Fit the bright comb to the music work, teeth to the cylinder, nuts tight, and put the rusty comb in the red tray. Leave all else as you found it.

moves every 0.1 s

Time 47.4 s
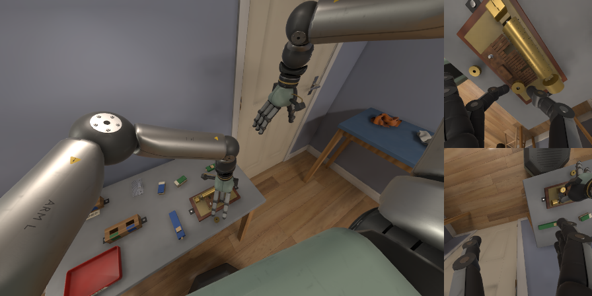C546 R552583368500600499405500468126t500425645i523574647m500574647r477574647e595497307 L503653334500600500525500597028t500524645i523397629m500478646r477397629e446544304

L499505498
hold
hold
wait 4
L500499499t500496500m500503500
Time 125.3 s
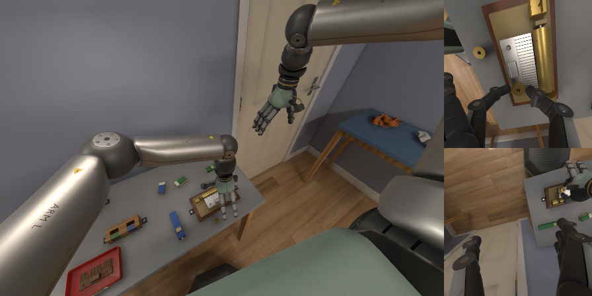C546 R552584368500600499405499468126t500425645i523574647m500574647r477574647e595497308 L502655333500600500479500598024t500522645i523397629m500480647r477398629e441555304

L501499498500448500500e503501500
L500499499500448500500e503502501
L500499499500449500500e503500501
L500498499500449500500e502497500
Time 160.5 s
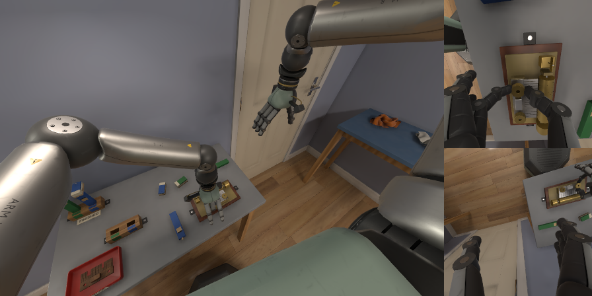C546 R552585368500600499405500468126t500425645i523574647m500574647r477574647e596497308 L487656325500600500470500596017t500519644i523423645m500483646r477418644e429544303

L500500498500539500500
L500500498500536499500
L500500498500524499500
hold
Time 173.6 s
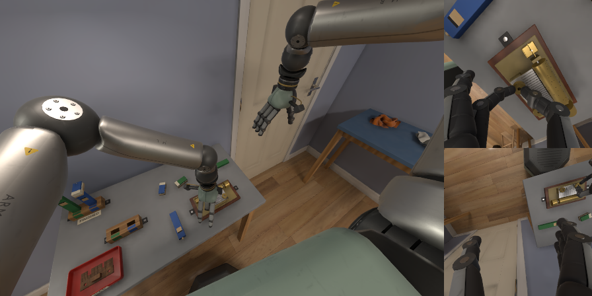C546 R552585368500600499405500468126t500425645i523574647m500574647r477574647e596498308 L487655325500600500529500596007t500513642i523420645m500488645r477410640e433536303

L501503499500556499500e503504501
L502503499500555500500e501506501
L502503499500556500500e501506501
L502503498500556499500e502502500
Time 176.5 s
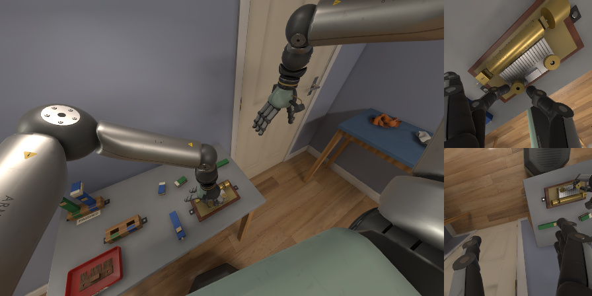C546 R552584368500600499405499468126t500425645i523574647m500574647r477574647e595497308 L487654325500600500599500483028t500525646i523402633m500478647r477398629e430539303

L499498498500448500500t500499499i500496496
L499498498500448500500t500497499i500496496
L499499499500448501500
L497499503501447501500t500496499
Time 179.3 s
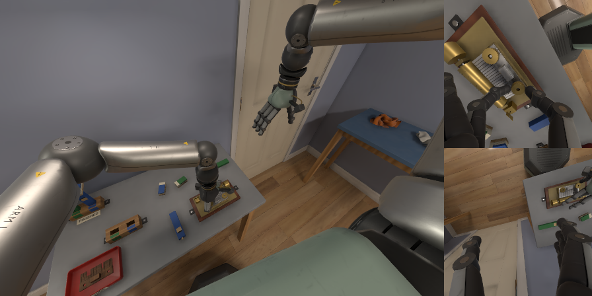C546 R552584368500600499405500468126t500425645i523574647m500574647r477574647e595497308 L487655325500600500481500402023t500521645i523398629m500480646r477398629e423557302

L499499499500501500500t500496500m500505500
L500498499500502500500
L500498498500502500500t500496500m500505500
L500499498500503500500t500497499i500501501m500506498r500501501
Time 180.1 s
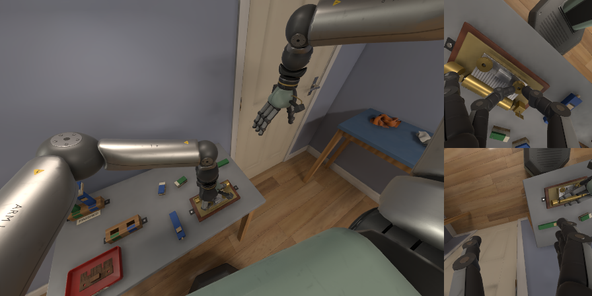C546 R552584368500600499405500468126t500425645i523574647m500574647r477574647e595497308 L488654325500600500446500416010t500515643i523403634m500488644r477403634e424554302

L500502497500553499500t500497500i500505504m500506499r500506504
L500502497500555500500t500496499m500507498r500506504
L500502497500555500500t500496499m500508497r500506504e511486501
L499503497500555500500t500496499i500502501m500509497r500505503
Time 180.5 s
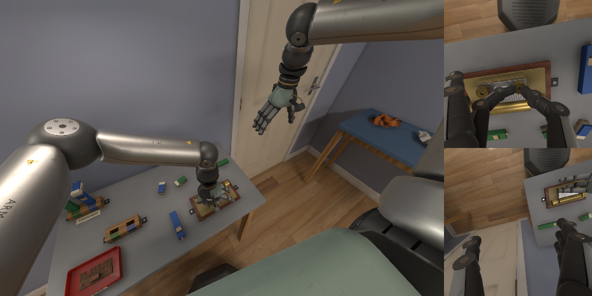C546 R552583368500600499405500468126t500425645i523574647m500574647r477574647e595497308 L488653325500600500402500482007t500514643i523407637m500489645r477410638e427546303

L499503498500554500500t500495498i500503502m500510496r500506504e510485501
L499503498500555500500i500504502r500506503
L499503498500555500500t500494498i500505503m500512495r500506503
L499503499500556500500t500493497i500505503m500513494r500505503e512484499
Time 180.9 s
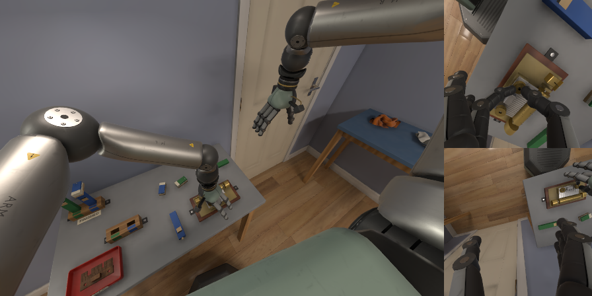C546 R552585368500600499405500468126t500425645i523574647m500574647r477574647e595497308 L488654325500600500414500551007t500514643i523412640m500489645r477416642e431540303

L499503499500556500500t500492497i500507504r500504502
L500503499500556499500r500504502e507496500
L500503499500556499500e502503501
L500503499500554499500i500504502r500502501e502505501
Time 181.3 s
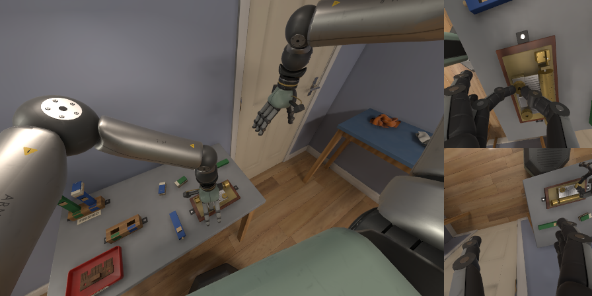C546 R552584368500600499405500468126t500425645i523574647m500574647r477574647e595497308 L487654325500600500490500599007t500513643i523418643m500489645r477421644e433535303

L501503499500555500500e502504501
L501503499500556500500e501505501
L502503499500555500500e503503501
L502503499500556499500e503504501
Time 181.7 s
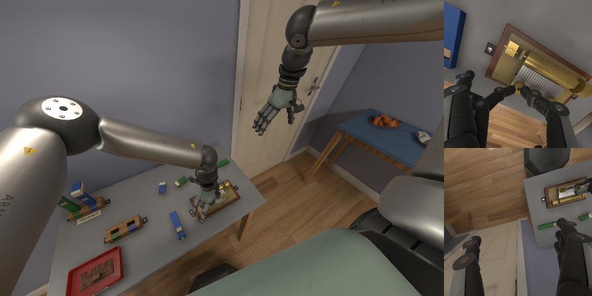C546 R552584368500600499405500468126t500425645i523574647m500574647r477574647e596497308 L487654325499600500559500581007t500513643i523420645m500488645r477421645e433535303

L502503498499555499500e501501500
L502503498500555499500e501502500
L502503497500555500500e500506501
L502503497500555500500e501504501
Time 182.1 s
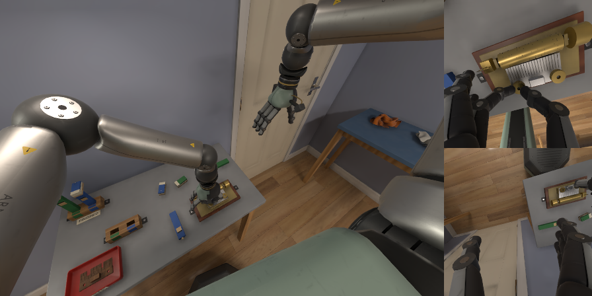C546 R552584368500600499405500468126t500425645i523574647m500574647r477574647e596497308 L487654325499600501600501501007t500513642i523420645m500488645r477421645e433535302

L502503497499555499500e502503501
L502503497499555499500e499505501
L502503497500555499500
L502503497500555499500e511495500
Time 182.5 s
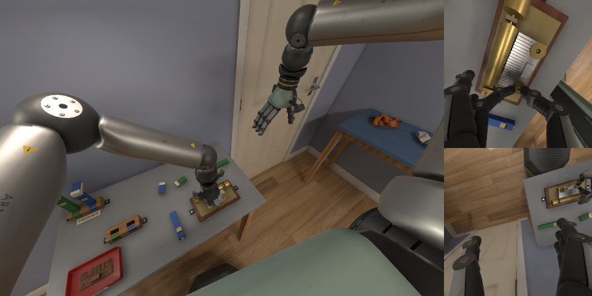C546 R552584368500600499405500468126t500425645i523574647m500574647r477574647e596497308 L487654325500600501568500427007t500513642i523420645m500488645r477421645e434534302

L501503496500555500500
L501503496500551500500
L501503497499532500500
L500503497499512500500
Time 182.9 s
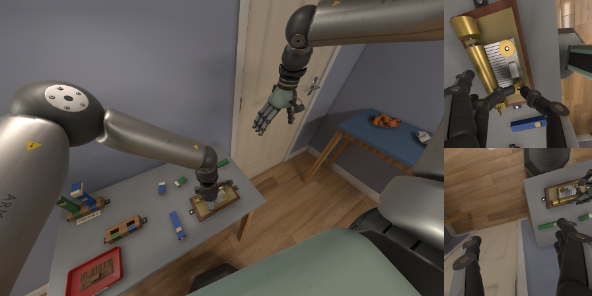C546 R552584368500600499405499468126t500425645i523574647m500574647r477574647e595497308 L487654326500600501518501402007t500513642i523420645m500488644r477421645e439529301

hold
hold
L500503496500499500500t500494498i500501500
L500502495500494500500t500498499i500495497m500509497r500495497
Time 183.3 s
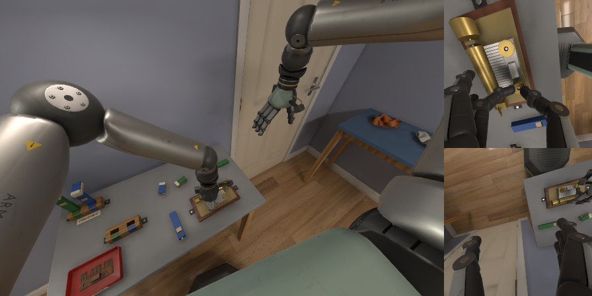C546 R552584368500600499405500468126t500425645i523574647m500574647r477574647e595497308 L487654326500600501516501401007t500513642i523421645m500488645r477421645e439529301

L500503496499475500500t500506501i500486492m500498500r500486492
L500503496499456499500t500511503i500482489m500491502r500481489
L500502495500447499500t500512503i500484489m500489502r500483489
L499501496500445500500t500513503i500488491m500489503r500488491
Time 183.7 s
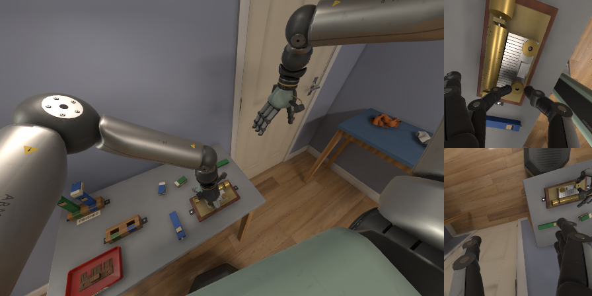C546 R552584368500600499405500468126t500425645i523574647m500574647r477574647e595497308 L487655325500600501573500432023t500521645i523403634m500480646r477402633e434534302

L499499498499445500500t500506501m500491502r500494495
L500498499500446500500t500502500m500497501
L500498499500446501500i500499499m500501500
L500498499500446500500
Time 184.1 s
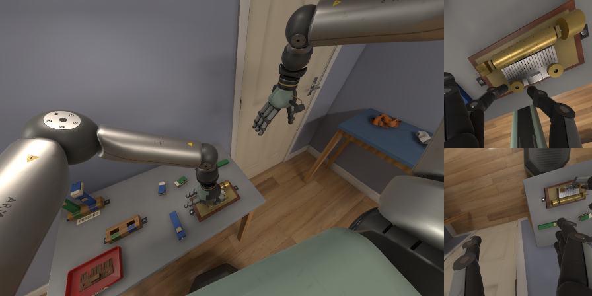C546 R552584368500600499405500468126t500425645i523574647m500574647r477574647e595497308 L488654325500600500600500508031t500525645i523398630m500476647r477398630e429542303

L499498499500447500500m500502499
L498499499500447500500
L496499504501445501500t500499500i500498498
Re498500501 L494500508501443502500e496513499
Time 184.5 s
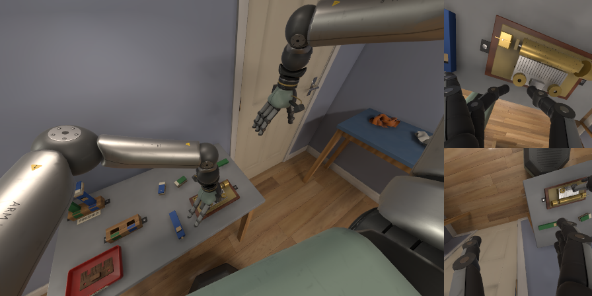C546 R552584368500600499405499468126t500425645i523574647m500574647r477574647e594497309 L487654325500600500563500578030t500525645i523399631m500477646r477397629e425550304

L492501509501444501500t500499500
L498502500501446500500e498514500
L500502497500445501500e502506500
L502500496500445500500e503501501
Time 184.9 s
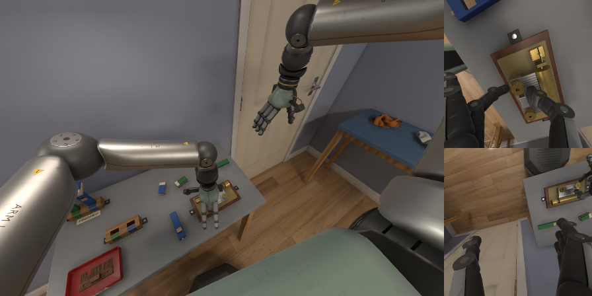C546 R552584368500600499405500468126t500425645i523574647m500574647r477574647e596497307 L488655324500600500485500599029t500524645i523399631m500477646r477397629e424554302

L501500497500447500500e502500501
L499501499500446500500e500503500
L499502500500446500500e501501500
L499502499500448500500
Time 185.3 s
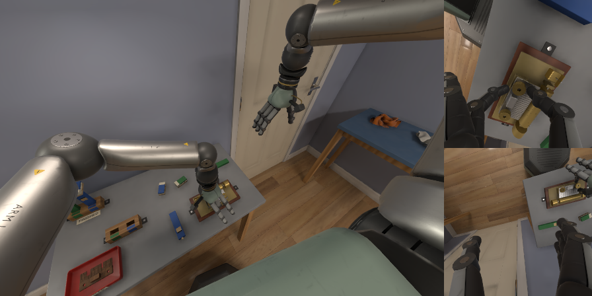C546 R552584368500600499405499468126t500425645i523574647m500574647r477574647e595497308 L487655325500600500418500557029t500524645i523399631m500477646r477397629e424554302

L499501499500461500500
L499501498500475500500e502502501
L499501498500488500500
hold
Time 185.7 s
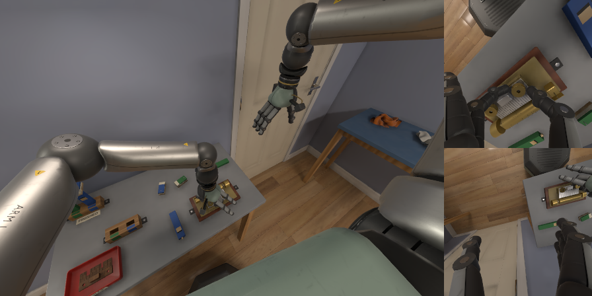C546 R552584368500600499405499468126t500425645i523574647m500574647r477574647e595497307 L487656325500600500404500528029t500524645i523399631m500477646r477397629e424555302

L500499499
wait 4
Lt500496500i500498498m500503500
L498499499501501501500t500495500m500504500
Lt500495500m500504500
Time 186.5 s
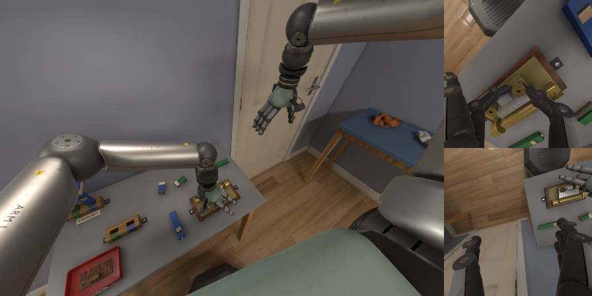C546 R552584368500600499405500468126t500425645i523574647m500574647r477574647e595497307 L487656325500600500404500528026t500523645i523400631m500478646r477397629e424555302

L499499498500502500500t500495500m500504500
Lt500499500m500505500
L500499499500502500500t500493498i500498498m500510497r500501500
L500499499500506500500t500480491i500501500m500529486r500503503
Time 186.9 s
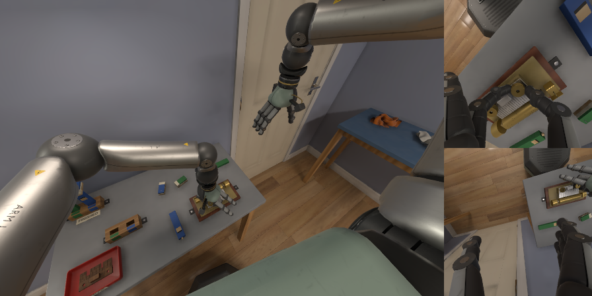C546 R552584368500600499405500468126t500425645i523574647m500574647r477574647e595497307 L487655325500600500405500531020t500520645i523400632m500482647r477398630e424555302

L500500499500511500500t500468482i500503503m500543471r500506505
L500499499500519500500t500466480i500506504m500546467r500506505
L500499499500526499500t500466480i500505504m500546468r500506505
L501499500500529499500i500506504r500506505
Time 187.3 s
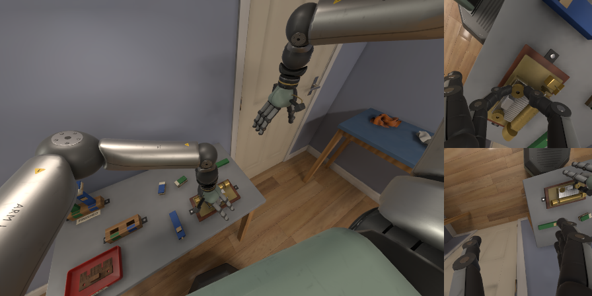C546 R552584368500600499405500468126t500425645i523574647m500574647r477574647e595497307 L487656324500600500417500556016t500517644i523406636m500484645r477404635e425553303

L501498500501529500500i500507504r500507505
L501498499501530500500i500505503e505488502
L502498499500529500500i500506503
L502498499500530500500i500507504r500504503
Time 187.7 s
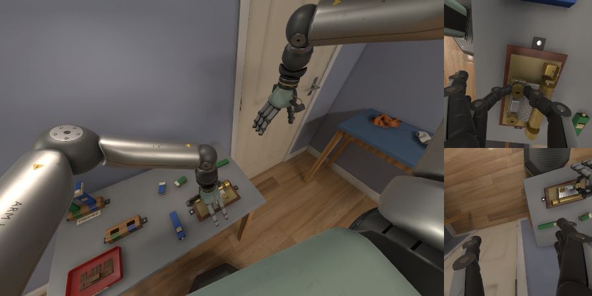C546 R552584368500600499405500468126t500425645i523574647m500574647r477574647e596497307 L487657325499600500448500585016t500517644i523413641m500484645r477411640e427550303

L502498499500530499500r500504503
L502498498500530499500i500506503
L502498498500529499500r500499499
L503498498500530499500e508487500
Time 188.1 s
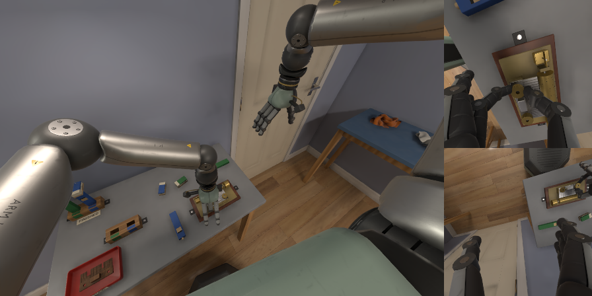C546 R552584368500600499405500468126t500425645i523574647m500574647r477574647e596497307 L487657325500600500490500599016t500517644i523420644m500484645r477414642e428546303

L503498498501528500500i500502501
L502498497501517500500
L502498497500506499500
hold
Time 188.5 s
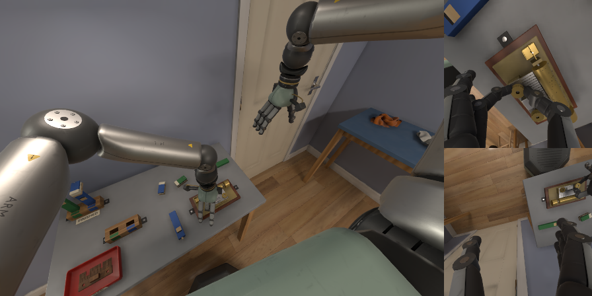C546 R552583368500600499405499468126t500425645i523574647m500574647r477574647e595496307 L486655325500600500516500599016t500517644i523422645m500484645r477416643e430541303

hold
L500499498500500500500
hold
L500499498
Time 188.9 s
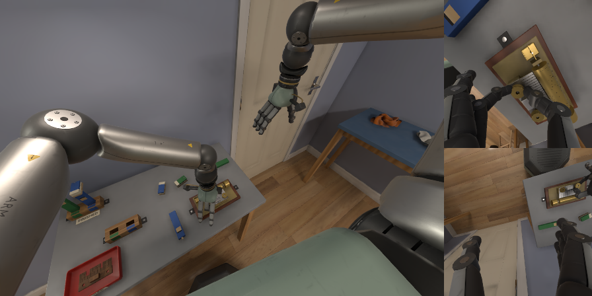C546 R552583368500600499405500468126t500425645i523574647m500574647r477574647e595496307 L486655325500600500516500599015t500517644i523422645m500484645r477416643e430541303

hold
L499499499
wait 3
L500499498t500469482m500544470
L502498497t500484493m500524489r500498499
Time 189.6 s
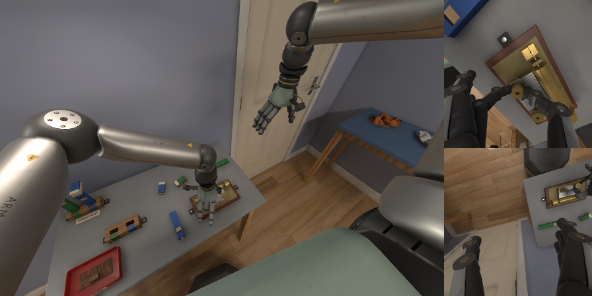C546 R552583368500600499405500468126t500425645i523574647m500574647r477574647e595496307 L486655325500600500516500599015t500517644i523422645m500484645r477416643e429542303

L503498497t500501500m500501500r500499500
L503498497500499500500m500500501
L502498497500495499500m500499500
L501498497500479499500t500499499r500501500
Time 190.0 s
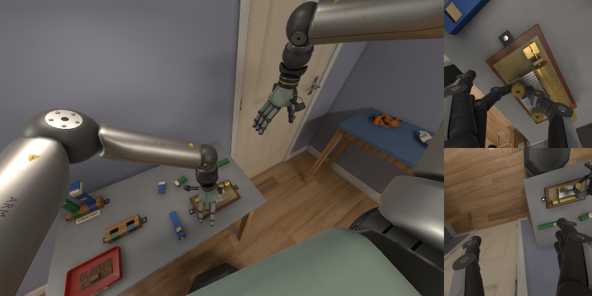C546 R552583368500600499405500468126t500425645i523574647m500574647r477574647e595496307 L487655325500600500512500599021t500520645i523422645m500482647r477415643e430542303

L501499498500462500500t500500499i500497499m500499499r500498499
L500500498500454500500t500501499i500495498m500498499
L499500498501454500500i500496498m500498500r500496498
Re497500502 L499499498501454500500e496513500
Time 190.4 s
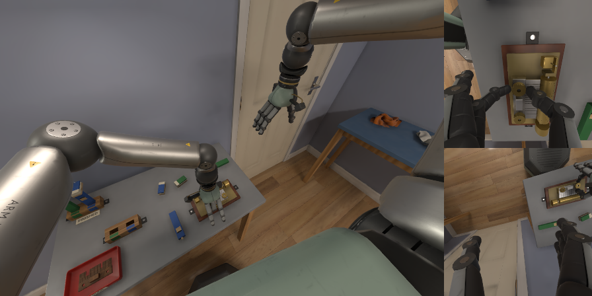C546 R552583368500600499405499468126t500425645i523574647m500574647r477574647e595496307 L487655324500600500460500592024t500522644i523419644m500481646r477413641e426548303

L499499499500456500500
L499499499500473500500
L500499499500491500500
L500499499t500501500i500492496m500499500r500494496
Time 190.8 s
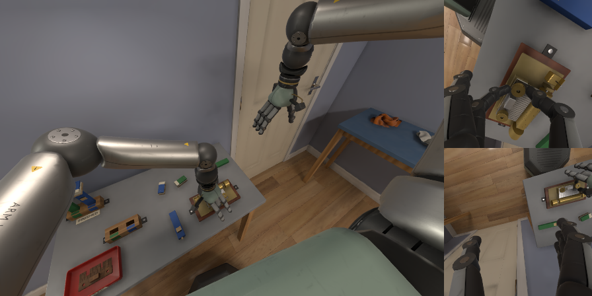C546 R552583368500600499405500468126t500425645i523574647m500574647r477574647e595496307 L487655325500600500420500560024t500522644i523418643m500480646r477412641e425551303

hold
hold
Lt500501501i500496497r500495497
Li500496497m500499501r500494496
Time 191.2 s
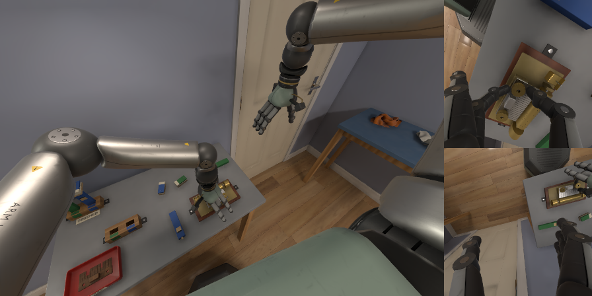C546 R552583368500600499405500468126t500425645i523574647m500574647r477574647e595496307 L487655325500600500420500560026t500523644i523409639m500479646r477407637e425551303

Lt500501501i500495496
Li500488490r500495496
Lr500494495
Lt500499500m500502500r500495496
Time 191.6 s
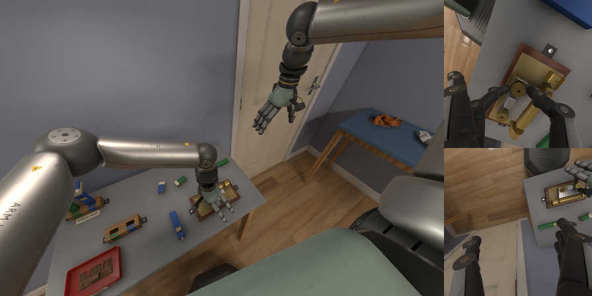C546 R552583368500600499405500468126t500425645i523574647m500574647r477574647e595496307 L487655325500600500420500561028t500524645i523404635m500478647r477400632e425551303

Lt500495500m500506500
L499499499500501500500
Lm500506500
L499499499500501500500t500499500m500502499
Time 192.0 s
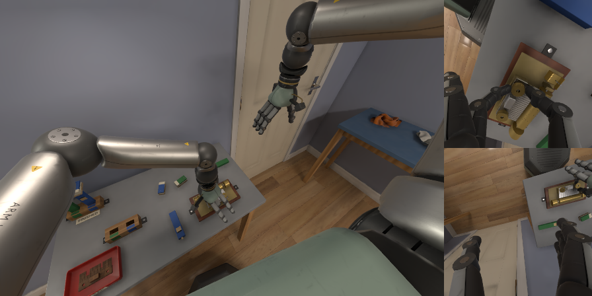C546 R552583368500600499405500468126t500425645i523574647m500574647r477574647e595496307 L487655325500600500421500561021t500521645i523401633m500481647r477398630e425551303

L500499499500501500500t500487495i500498498m500522490r500501501
L500500499500502500500t500475488i500501500m500539477r500504503
L499500499500506500500t500466481i500504503m500548465r500507506
L499499500500511500500i500505504m500546466r500507505
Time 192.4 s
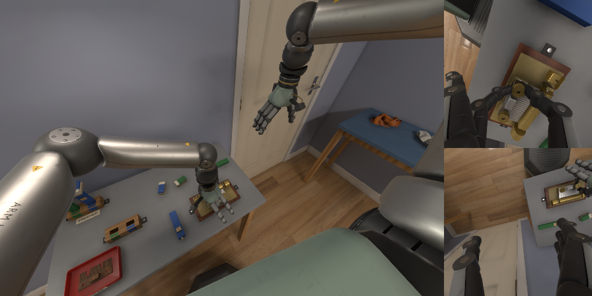C546 R552583368500600499405500468126t500425645i523574647m500574647r477574647e595496307 L487655325500600500424500565017t500519644i523405636m500484646r477401633e425551303

L500498500501515500500i500504503m500546467r500506505
L501498500501517500500i500502502r500506505
L501498500500518500500i500502501r500507504
L501498500500519499500
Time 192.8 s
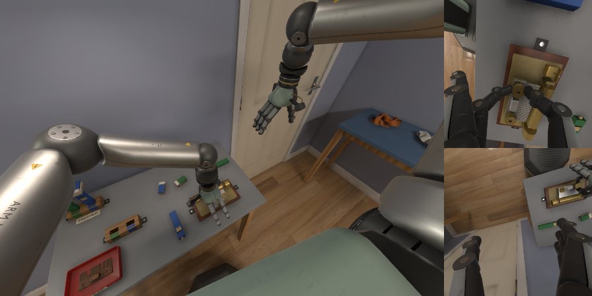C546 R552583368500600499405500468126t500425645i523574647m500574647r477574647e595496307 L487655325499600500441500581016t500518644i523410640m500484646r477409638e426549303

L501498500501519499500i500501500r500505503
L501498499501518500500r500507504
L501498499500519500500e505490501
L500499499500519500500
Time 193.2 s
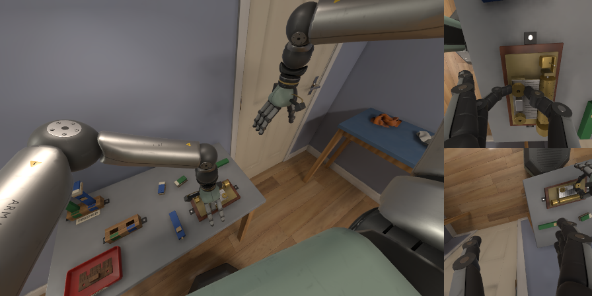C546 R552583368500600499405500468126t500425645i523574647m500574647r477574647e595496307 L487656325500600500466500594016t500518644i523416643m500484646r477417643e427547303

L500499499501518500500r500504502
L500498499500517500500
L499498499500511500500
hold
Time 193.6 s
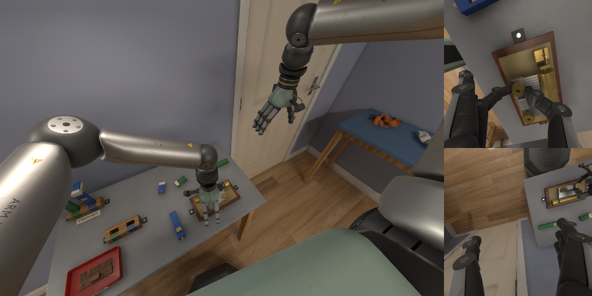C546 R552584368500600499405500468126t500425645i523574647m500574647r477574647e595497307 L487656325500600500487500599016t500518644i523416643m500484646r477420644e428545303

hold
L499499498
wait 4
Lt500475488i500496498m500538478r500501500
Lt500491497i500499499m500514495
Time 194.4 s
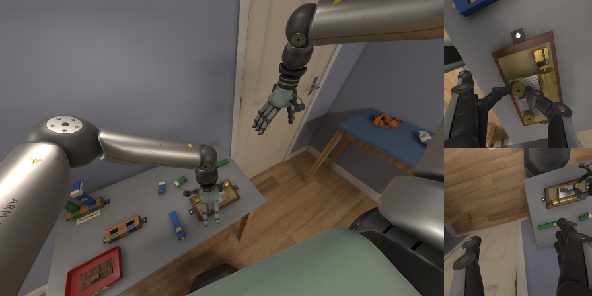C546 R552584368500600499405500468126t500425645i523574647m500574647r477574647e595497307 L487656325500600500488500599016t500518644i523416643m500484646r477421645e428545303

Lt500501500i500501500m500500501r500499500
L500499499i500501501m500499500r500499500
L500499499i500503502
Lt500500499m500500499
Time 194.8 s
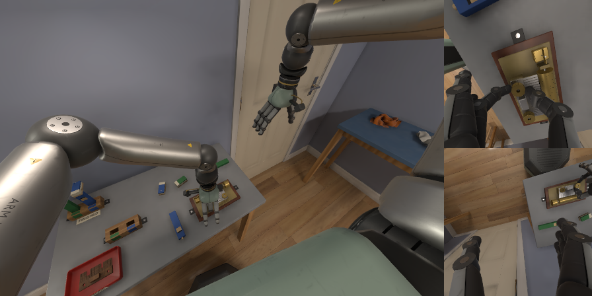C546 R552584368500600499405500468126t500425645i523574647m500574647r477574647e595497307 L487656325500600500489500599021t500521644i523416643m500482647r477420645e428545303

Lt500503500i500497499m500497500r500496498
Lt500508500i500490494m500492500r500490494
Lt500513501i500492495m500487500r500487492
Lt500513501i500488492m500487500r500487492
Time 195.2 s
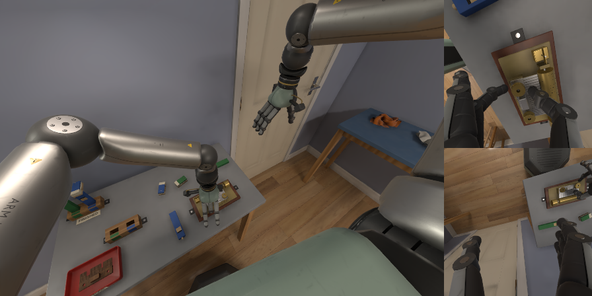C546 R552584368500600499405500468126t500425645i523574647m500574647r477574647e595497307 L487656325500600500489500599038t500529645i523411640m500473647r477410639e428545303

Lt500513501i500492494m500488500r500487491
Lt500512500i500489491m500489500r500490492
Lt500513500m500489500
Lt500511500i500492493m500490500
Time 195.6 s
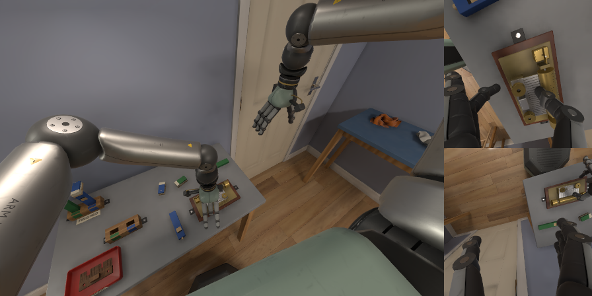C546 R552584368500600499405500468126t500425645i523574647m500574647r477574647e595497307 L487656325500600500489500599059t500539645i523403634m500462647r477401632e428545303

Lt500511500i500493494r500496496
Lt500511500i500496496r500496496
Lt500512500i500496496
Lt500513499i500498498
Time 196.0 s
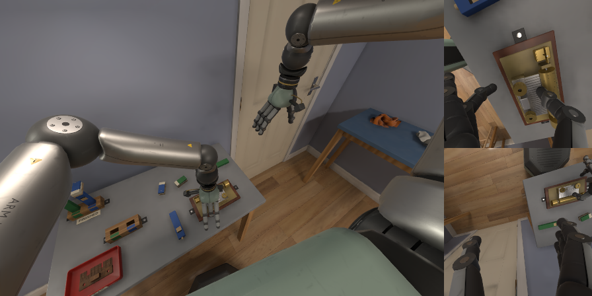C546 R552584368500600499405500468126t500425645i523574647m500574647r477574647e595497308 L487656324500600500489500599068t500541645i523398630m500455647r477401632e428545303

Lt500514499
Lt500515499
Lt500516499
Lt500516499
Lt500517499
Lt500517499
Lt500518499
Lt500518499
L498499503t500519499
